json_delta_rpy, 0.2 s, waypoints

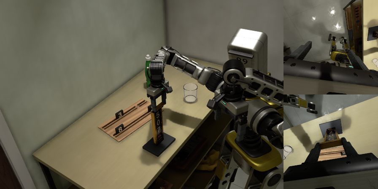R 369 -232 277, 0 0 -100, 90 43 0, 63. L 327 236 480, 0 0 -100, 0 -100 0, 110. Base. Camera 833 849 1158, -27 -78 -57, -92 39 -9

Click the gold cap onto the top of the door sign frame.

{"right": {"position": {"x": 3.8, "y": -7.7, "z": -3.0}, "rotation": {"roll": -0.5, "pitch": 0.0, "yaw": 0.0}, "grip": 0.48}, "left": {"position": {"x": 0.1, "y": 0.4, "z": -0.1}}}
